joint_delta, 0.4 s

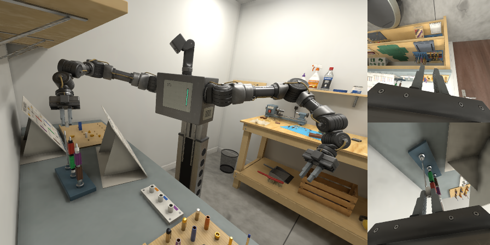R joints 104 40 -104 86 -49 23 78, 647 -197 1092, 22 57 -79, -93 37 1, 12. L joints 72 131 -110 88 -35 51 27, 94 702 975, 59 -32 -74, 54 84 7, 22. Torso joints 771. Base. Camera 917 616 1341, -79 -55 -28, -59 80 9

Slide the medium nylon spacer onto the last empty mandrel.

R491452506451502501503496 L500501500500500500500500
